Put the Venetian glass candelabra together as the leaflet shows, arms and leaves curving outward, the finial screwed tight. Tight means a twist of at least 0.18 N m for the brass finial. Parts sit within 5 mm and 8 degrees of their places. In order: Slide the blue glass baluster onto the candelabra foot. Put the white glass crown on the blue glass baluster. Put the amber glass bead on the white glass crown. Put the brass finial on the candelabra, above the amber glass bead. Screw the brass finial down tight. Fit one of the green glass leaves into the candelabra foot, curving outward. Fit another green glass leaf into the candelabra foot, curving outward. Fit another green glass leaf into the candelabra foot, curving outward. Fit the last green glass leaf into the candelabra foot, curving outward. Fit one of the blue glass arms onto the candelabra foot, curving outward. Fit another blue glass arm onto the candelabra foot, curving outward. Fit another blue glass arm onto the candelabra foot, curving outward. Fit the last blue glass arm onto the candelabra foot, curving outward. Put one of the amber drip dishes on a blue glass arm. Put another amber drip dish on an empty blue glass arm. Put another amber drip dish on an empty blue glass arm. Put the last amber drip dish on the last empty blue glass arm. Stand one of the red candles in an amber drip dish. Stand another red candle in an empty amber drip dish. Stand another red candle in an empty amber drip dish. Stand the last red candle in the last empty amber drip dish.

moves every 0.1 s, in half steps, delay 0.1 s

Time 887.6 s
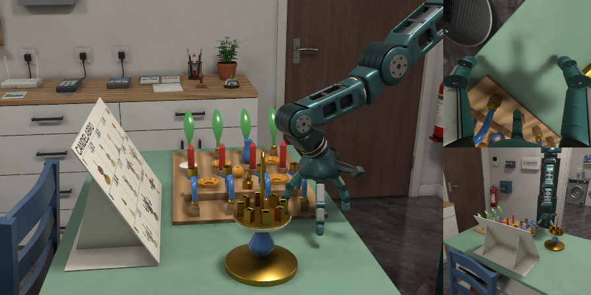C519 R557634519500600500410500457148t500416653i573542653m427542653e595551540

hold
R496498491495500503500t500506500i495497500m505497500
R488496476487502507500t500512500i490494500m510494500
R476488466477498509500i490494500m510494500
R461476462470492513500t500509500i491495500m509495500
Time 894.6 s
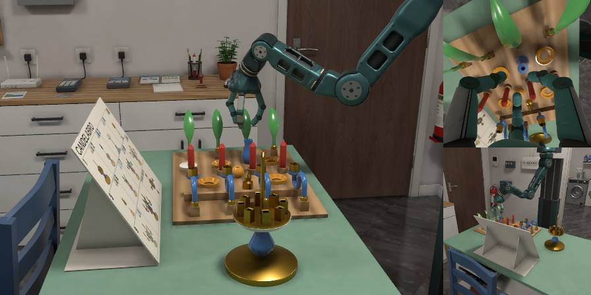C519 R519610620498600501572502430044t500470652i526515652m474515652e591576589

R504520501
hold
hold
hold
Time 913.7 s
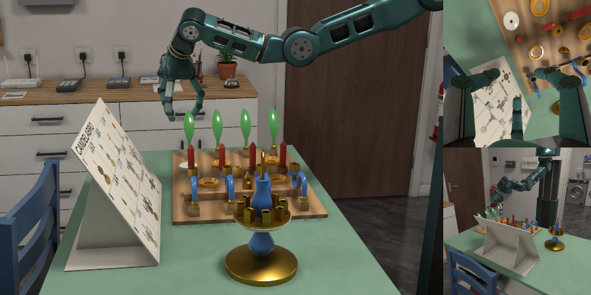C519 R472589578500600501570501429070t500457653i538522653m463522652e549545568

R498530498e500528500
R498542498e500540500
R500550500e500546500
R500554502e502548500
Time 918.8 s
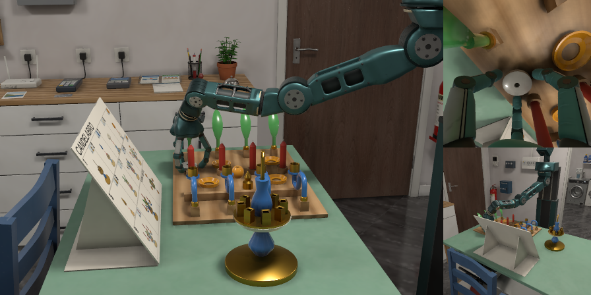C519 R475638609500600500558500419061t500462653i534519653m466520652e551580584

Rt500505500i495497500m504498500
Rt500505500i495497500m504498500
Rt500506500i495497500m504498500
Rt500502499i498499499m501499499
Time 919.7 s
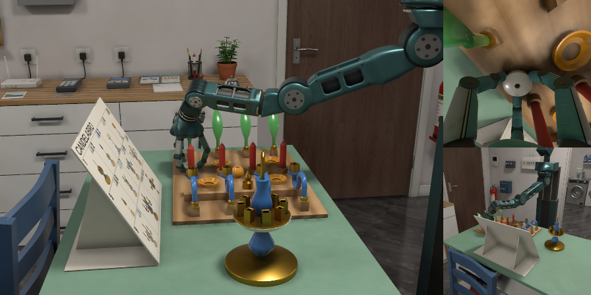C519 R475638609500600500558500419046t500470652i527516652m472516652e551580584

R497452503500498502500
R495444507501496504500
R495426507503494505500
R497408503503492505500
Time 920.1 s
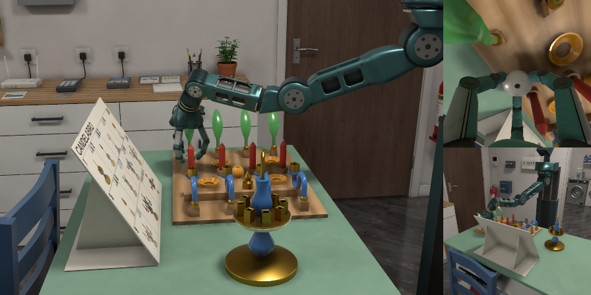C519 R475630610499600501559501419046t500470652i527515652m472516652e551580584

R500396492505494505500
R506396480505494503500
R510402463
R515410449
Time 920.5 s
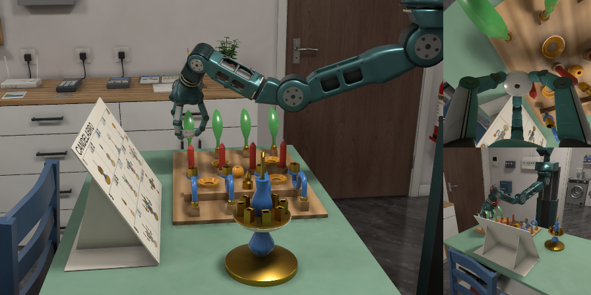C519 R475610609495600504563506422046t500470652i527515652m472516652e549578583

R517426431500502498500
R516448416499504496500
R506490408497506495500
R497532413497508495500
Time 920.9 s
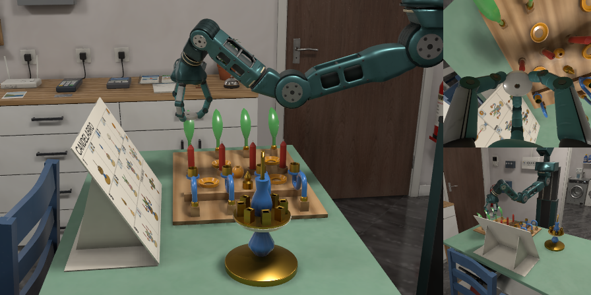C519 R478595595496600504562506422046t500470652i527515652m472516652e547573576

R491570430497508497500
R487588450496506499500
R486598466
R488596476496502501500
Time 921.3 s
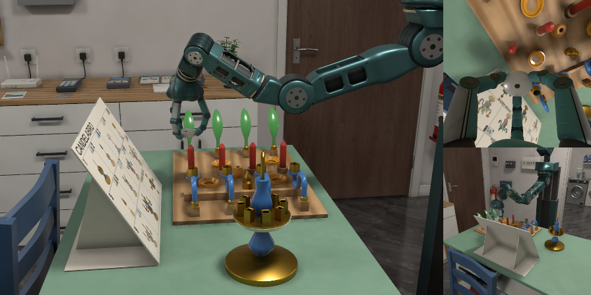C519 R476606580498600502558503419046t500470652i527515652m472516652e548576568

R492582483497502503500
R495562489
R499534494
hold
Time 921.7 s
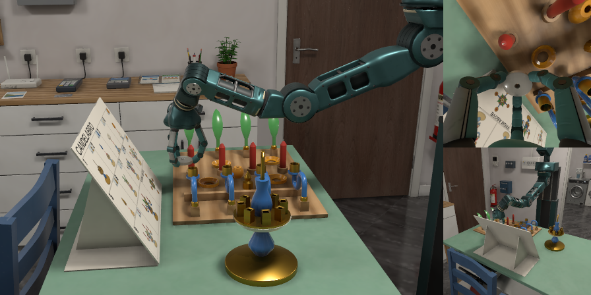C519 R474623576497600500557501418046t500470652i527515652m472516652e550581566

hold
hold
hold
hold
R500492500
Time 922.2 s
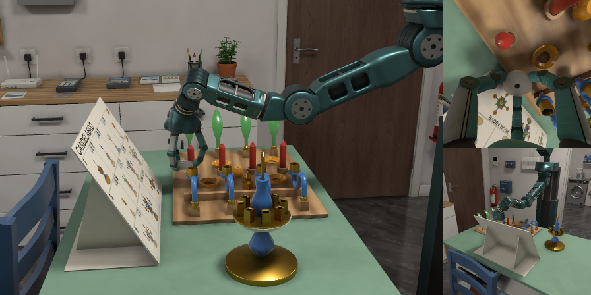C519 R474625576497600500557501418046t500470652i527515652m472516652e551582566

R500482500e500484500
R500470500e500470500
R500460500e500460502
R500452500e500458500
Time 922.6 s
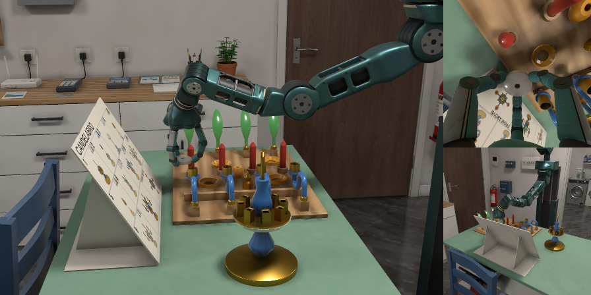C519 R474620576497600500557502418046t500470652i527515652m472516652e550579566

R500448500e498456500
R500454500e500458500
R500458500e500458502
R500458500e500460502
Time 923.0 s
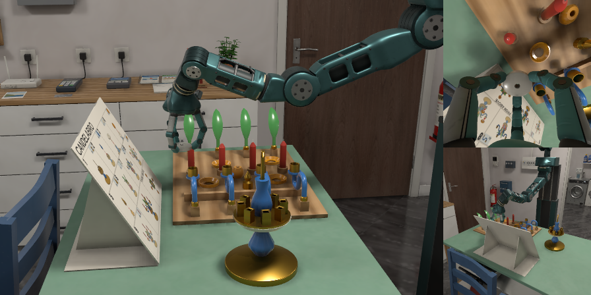C519 R474610576497600500557502418046t500470652i527515652m472516652e550570566

R500462500e500462502
R500464500e502464502
R500464500e502464502
R500460500e500462502
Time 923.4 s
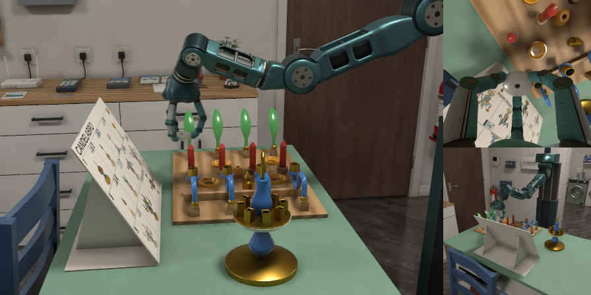C519 R474603576497600500557502418046t500470652i527515652m472516652e550562566

R500460500i470483483m531481483e500462502
R500462500e500462502
R502464500e502464502
R502460500m530481483e502462502
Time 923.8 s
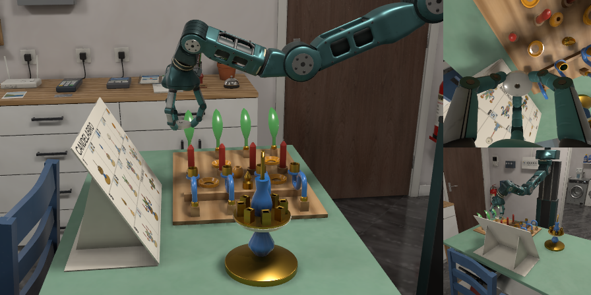C519 R474595576497600500557501418046t500470652i527515652m472516652e550554566

R500458500m530481483e500460500
R500462500m530481483e500462500
R500462500m530481483e500462502
R500462500m530481483e500462502
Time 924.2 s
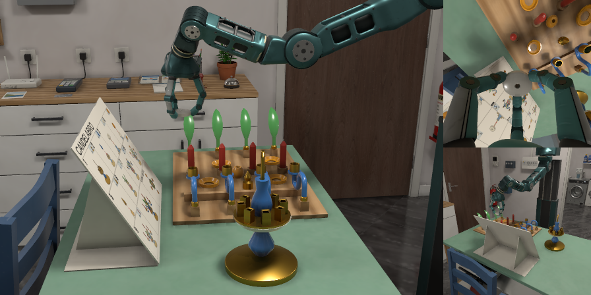C519 R474587576497600500557501418046t500470652i527515652m472516652e550546566

R500462500i469484483m530481483e500462502
R500464500i469484483m530481483e502462502
R500468500i469484483m530481483e502464502
R500478500i469484483m530481483e502470502
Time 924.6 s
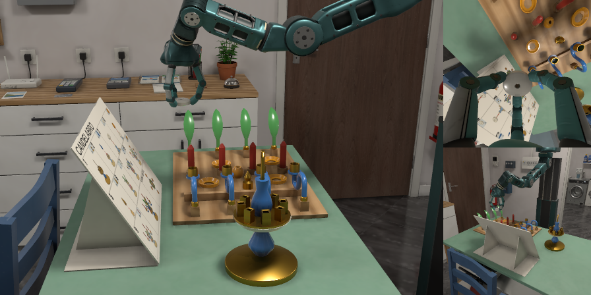C519 R474579576497600500557502418046t500470652i527515652m472516652e550538566

Ri469484483m530481483
Ri469484483m530481483
Ri469484484m530481483
Ri469484484m530481483
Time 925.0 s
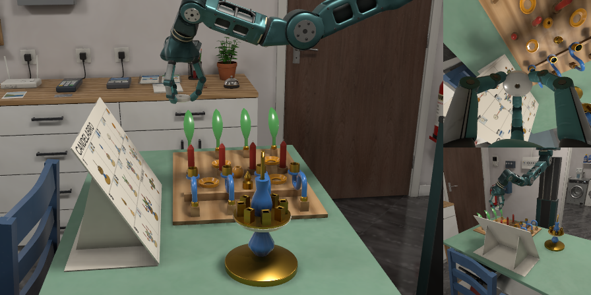C519 R474578576497600500557501418046t500470652i527515652m472516652e550535566

Ri469484483m530481483
Ri469484483m530481483 B500500501
Ri469484484m530481483 B499500510
Ri469484484m530481483 B498500527
R502498498i469484484m530480483 B496500546
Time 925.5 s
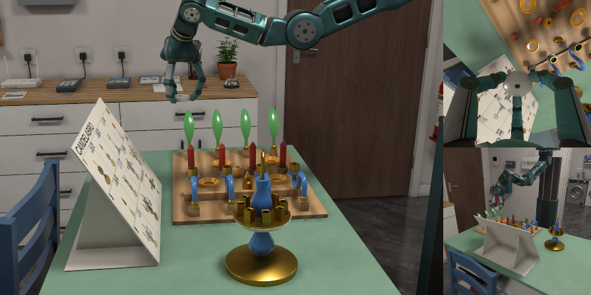C519 R474578575497600500558501418046t500470652i527515652m472516652e551535566

R503498493i469484484m530480483 B495500560
Ri469484484m530480483 B494500568
R503498495i469484484m530480483 B494500570
Ri469484484m530480483 B495500567
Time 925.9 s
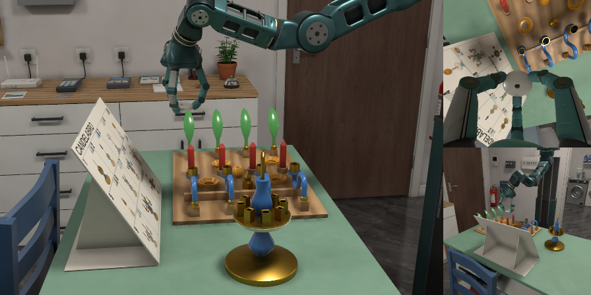C519 R478578548497600499570501428046t500470652i527515652m472516652e555535551

Ri469484484m530480483 B495500558
Ri469484484m530480483 B496500544
Ri469484484m530480483 B498500527
R499498504i469484484m530480483
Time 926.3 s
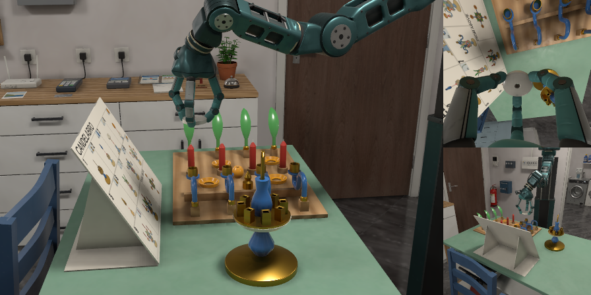C519 R488577521497600499581502441046t500470652i527515652m472516652e563535536

R497500505i469484484m530480483
Ri469484484m530480483
R498500502i469484484m530480483
Ri469484484m530480483
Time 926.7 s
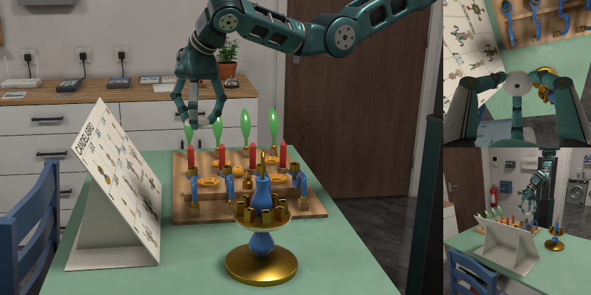C519 R489578518497600499582502443046t500470652i527515652m472516652e563535535

Ri469484484m530480483
Ri469484484m530480483
Ri469484484m530480483
Ri469484484m530480483
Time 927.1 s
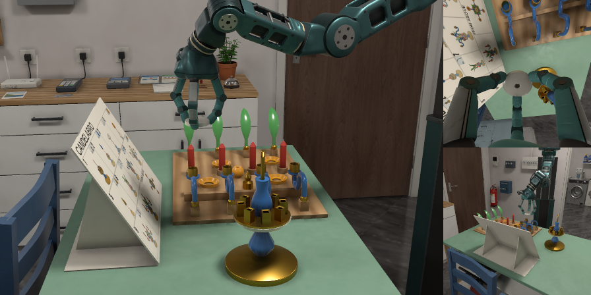C519 R489577518497600499582502443046t500470652i527515652m472516652e563535535

Ri469484484m530480483
R502498500i469484484m530480483
R512494481500502500500i469484484m530480483
R527490457500504498500i469484484m530480483
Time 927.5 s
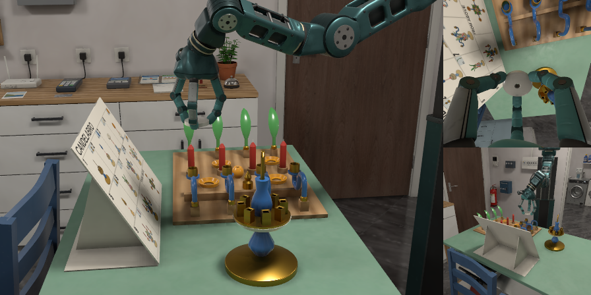C519 R488577518497600499582501443046t500470652i527515652m472516652e563535535

R544482431500506498500i469484484m530480483
R559478417502508498500i469484484m530480483
R568476409502508498500i469484484m530480483
R572478410500510498500i469484484m530480483
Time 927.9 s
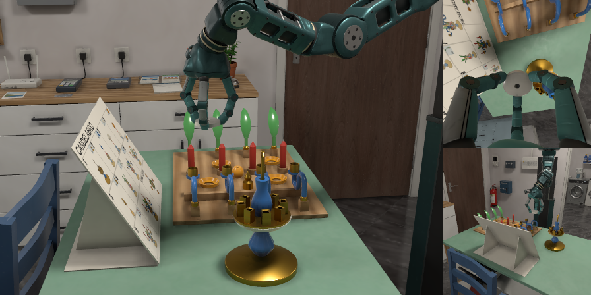C519 R496574506498600499579501439046t500470652i527515652m472516652e567534528

R577480413500510498500i469484484m530480483
R580488419500510498500i469484484m530480483
R576500426500510498500i469484484m530480483
R566514438502510500500i469484484m530480483
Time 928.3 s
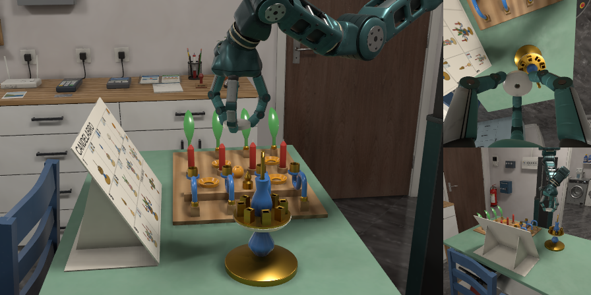C519 R514570486499600499574500433046t500470652i527515652m472516652e576534515

R546522457502506500500i469484484m530480483
R524524478i469484484m530480483
R509516494i469484484m530480483
Ri469484484m530480483
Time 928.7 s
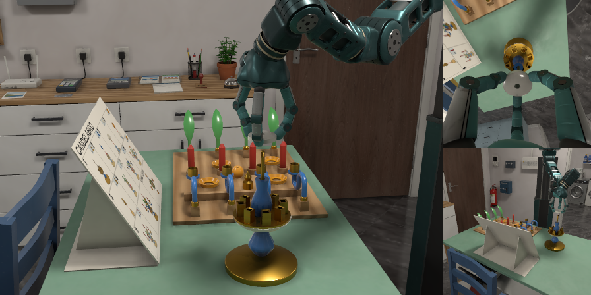C519 R522574479499600500572501431046t500470652i527515652m472516652e580535512

R498500500i469484484m530480483
Ri469484484m530480483
Ri469485484m530480483
R500500500500502500500i469485484m530480483
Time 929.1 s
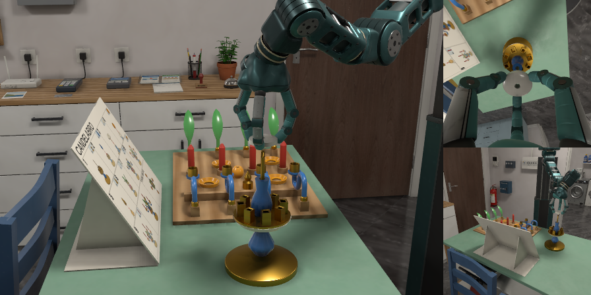C519 R522575479499600500572500431046t500470652i527515652m472516652e580535512

Ri469485484m530480483
Ri469485484m530480483
Ri469485484m530479483
Ri469485484m530479483
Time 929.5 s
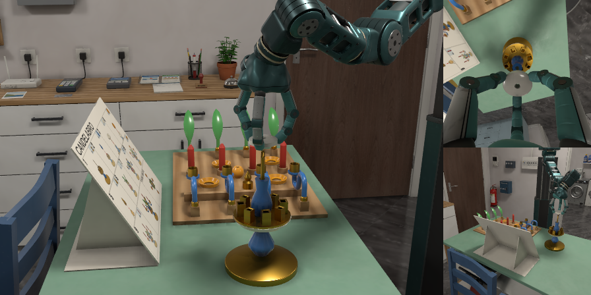C519 R522575479499600500571501430046t500470652i527515652m472516652e580535512

R500502500i470485484m530479482
R500508500i470485484m530479482
R500516502i470485484m530479482
R500516502i470485484m530479482
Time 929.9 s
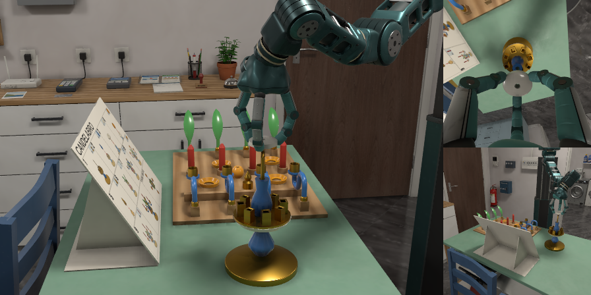C519 R522577479499600500571501430046t500470652i527516652m472516652e580535512

R500516500i470485484m530479482
R500514500i470485484m530479482
R500520500i470485484m530479482
R500532500i470485484m530479482
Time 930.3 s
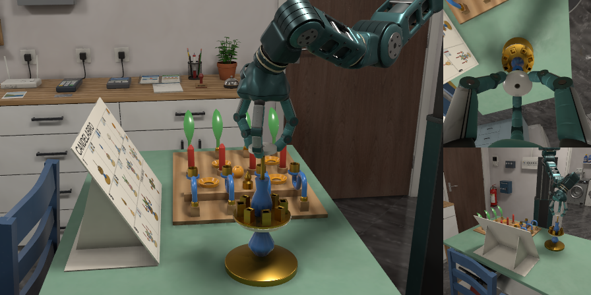C519 R522580479499600500571500430046t500470652i527516652m472516652e580536512

R500544500i470485484m530479482
R500550500i470485484m530479482
R500544500i470485484m530479482
R502534500i470485484m530479482
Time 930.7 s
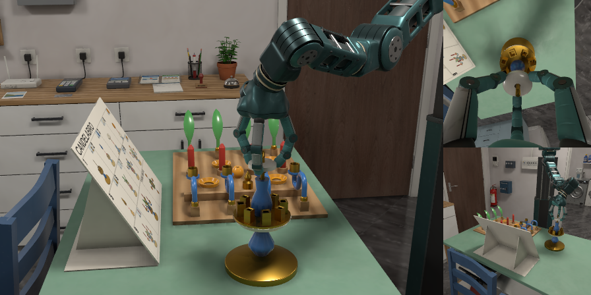C519 R522589479499600500571500430046t500470652i527516652m472516652e581538513

R502520500i470485484m530479482
R500508500i470485484m530479482
Ri470485484m530479482
Ri470485484m530479482
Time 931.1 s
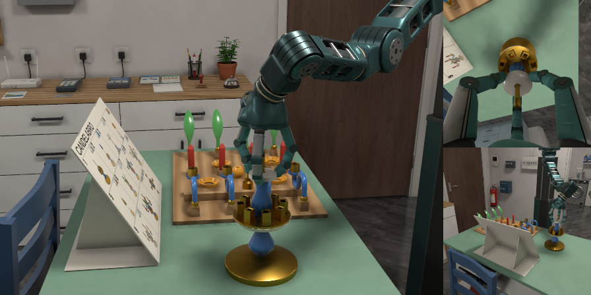C519 R522593479499600500571500430046t500470652i527516652m472516652e581539513

Ri470485485m530479483
R500500500t500516494i481490493m519487492
R500500500500498500500t500503499i496498499m504498499
Rt500499500i501500500m499500500
Rt500499500i501501500m499501500
Rt500498500i501501500m499501500
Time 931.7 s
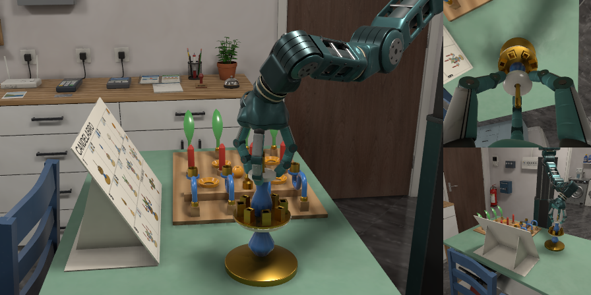C519 R522593479499600500572500431049t500468652i528516652m471517652e581540513

Rt500498500i502501500m499501500
Rt500492500i506504500m494504500
Rt500491500i507504500m492504500
R500492500t500493500m494503500
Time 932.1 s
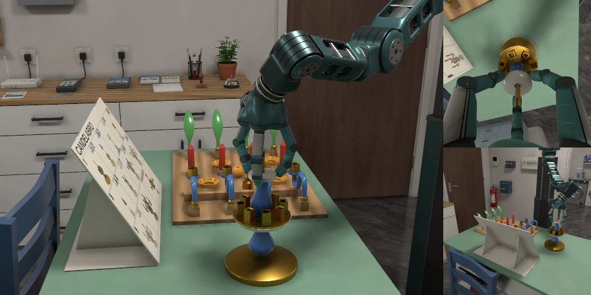C519 R522593479499600500572500431055t500465652i531518652m468518652e581540513

R500468502500502500500m498501500
R495446507
R485434524498504500500
R474438549498506500500
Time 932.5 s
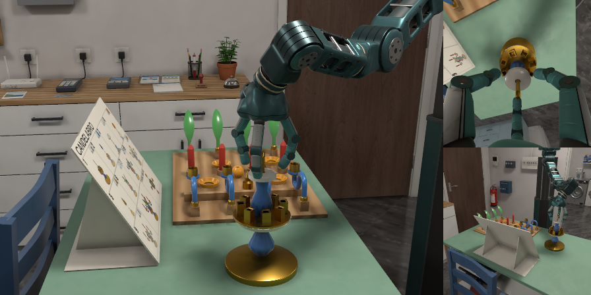C519 R522587479499600500571501430068t500458652i536521652m463521652e581539513

R464456576498508498500
R460476595497510497500
R464494604497512497500
R468506605499512496500
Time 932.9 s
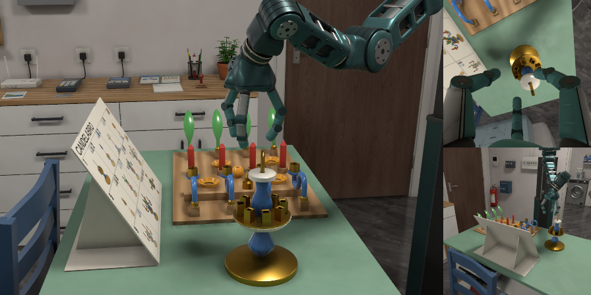C519 R515577493499600498567499426068t500458652i536521652m463521652e576541520

R475514606501512496500
R478518605501514496500
R484524604500514498500
R487528605500512498500
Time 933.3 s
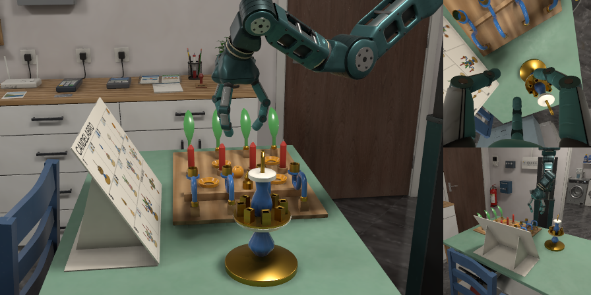C519 R510580515502600497560496420068t500458652i536521652m463521652e572546532

R491532607500512498500
R495532606502512498500
R499536605502514498500
R502538602502514498500
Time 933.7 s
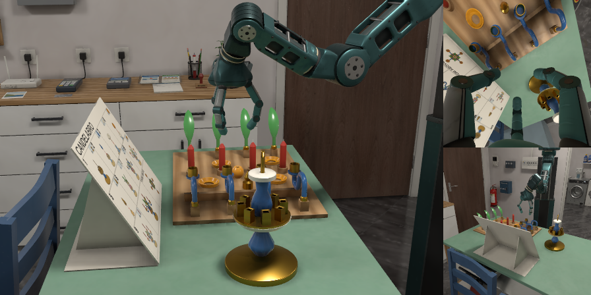C519 R508586536503600496553495415068t500458652i536521652m463521652e573553544

R506542601502514498500
R508544601502514498500
R512546600502514500500
R514550597502514500500
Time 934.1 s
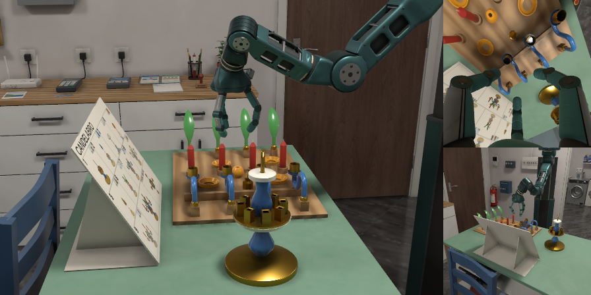C519 R509594557505600496544494410068t500458652i536521652m463521652e575559555

R515554593502514502500
R514560589502514502500
R513566585503514503500
R509570576505512503500
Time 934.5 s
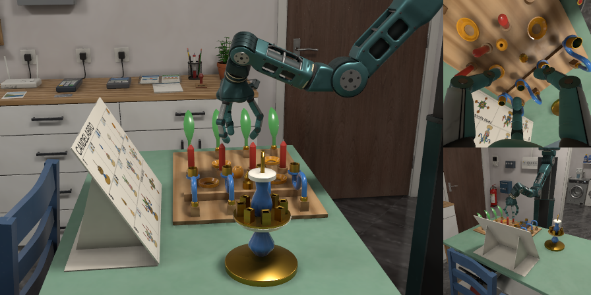C519 R512605577504600497535495406068t500458652i536521652m463521652e579564565

R503570561505510505500
R497562544505508505500
R495544524
R494526510503502503500
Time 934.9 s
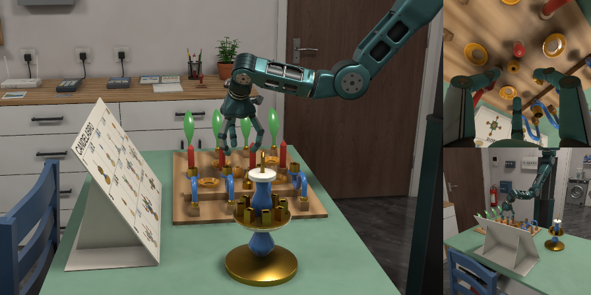C519 R513619590501600499528498404068t500458652i536521652m463521652e583566570

R497512503
hold
hold
hold
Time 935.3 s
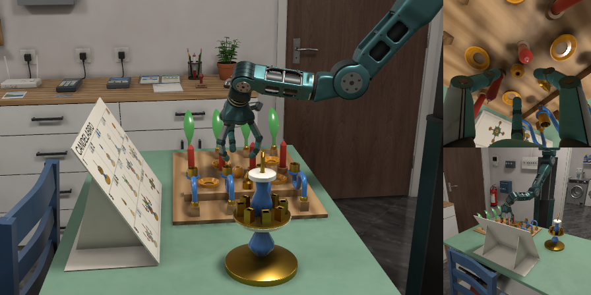C519 R512623591500600500527500404068t500458652i536521652m463521652e583566570

hold
R502522500t500504500i496498500m504498500
R504544499t500505500
R504554499t500505500i496498500m504498500
R500548500t500504500i496498500m504498500
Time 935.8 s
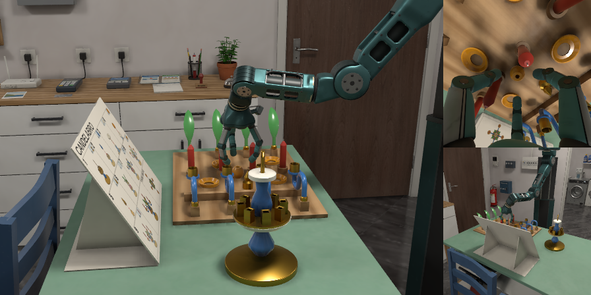C519 R512627591500600500527500404062t500461652i534520652m465520652e583567570

R500540500t500505499i493496499m507496499
R500530500t500501500i498499500m501499500
R500516500t500504499i495497499m504498499
Rt500499501i502501501m499501501
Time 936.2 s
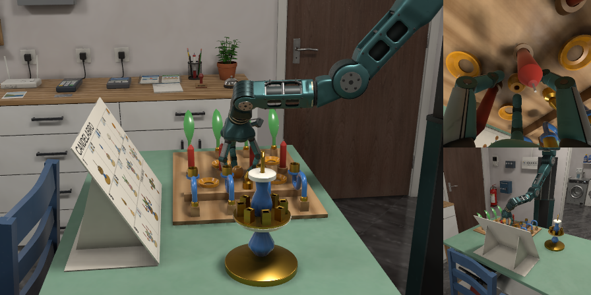C519 R513636591500600500527500404051t500466652i529517652m471517652e582566570

Ri502501500
hold
Rt500503500i497498500m502499500
Rt500506500m505497500
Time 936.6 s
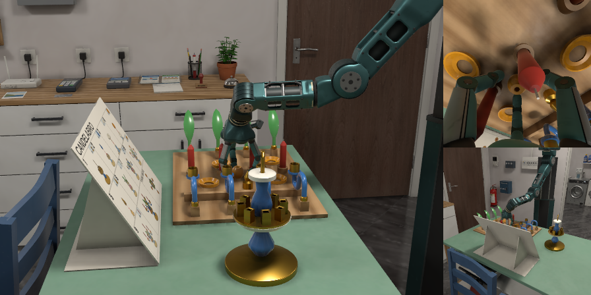C519 R513637591500600500527500404053t500465653i530517652m470517653e582566570

hold
Rt500506500i496498500m505497500
Rt500506500i496498500m505497500
Rt500506500i496498500m505497500
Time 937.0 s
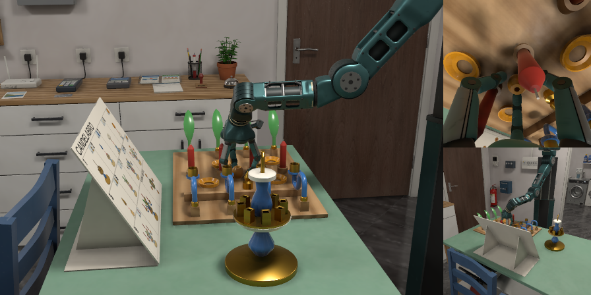C519 R513637591500600500527500404042t500471653i526515652m474515653e582566570

Rt500506500i496498500m505497500
Rt500506500i496498500m505497500
Rt500501499i496498500m501500499
Rt500506498i494497498m507496497
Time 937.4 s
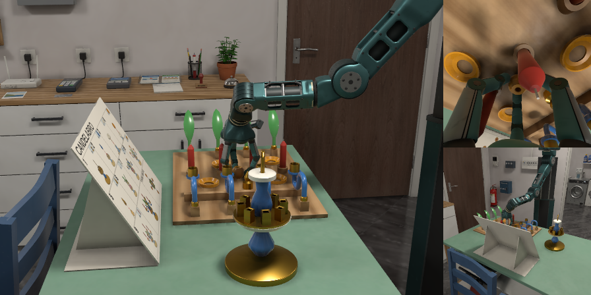C519 R512636591500600500527500404032t500477654i522513653m479512653e582566570

Rt500516493i482490491m519489490
Rt500524488i473484483m529483482
R500496500t500520490i478487487m524486486
R500482500m523487487
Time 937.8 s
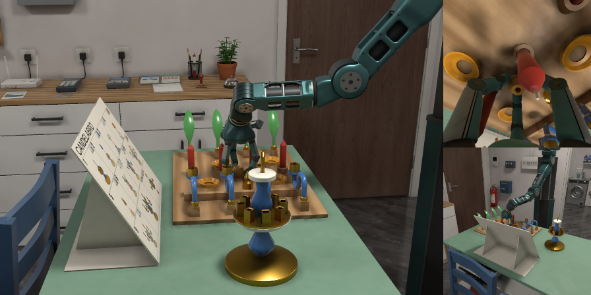C519 R513637591500600500527500404029t500479653i520512652m480511652e582566570

R502466498
R506452490500500498500t500519491
R512442479497498495500
R507432457496490493500
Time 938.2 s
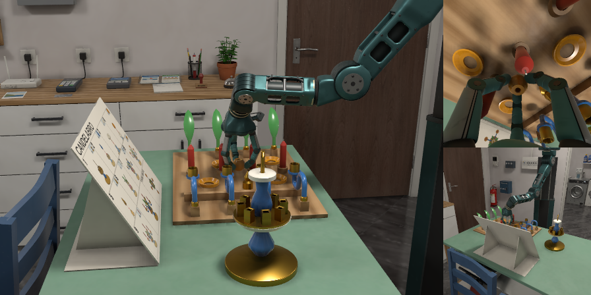C519 R513629590501600500527500404029t500479652i521512652m480511652e583567570

R496426435496484493500t500521489i476486485m525485485
R486426419497480495500t500523488i473484483m528484483
R480432410497478497500t500526486i470483481m531482480
R479438406498476498500
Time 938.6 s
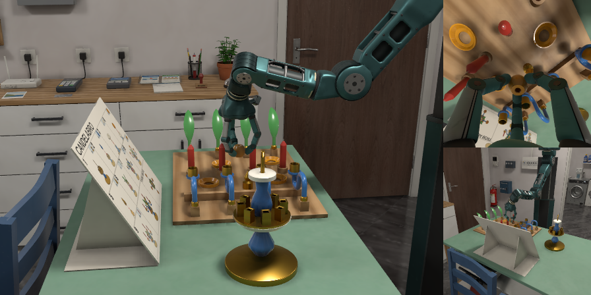C519 R512613574505600498540496408028t500479652i520512652m480511652e581565563

R481440404498476498500t500520490i477486487m524486486
R482442402498476500500t500518491i479488488m522487488
R484444399498476502500
R487446398498476502500m522487488
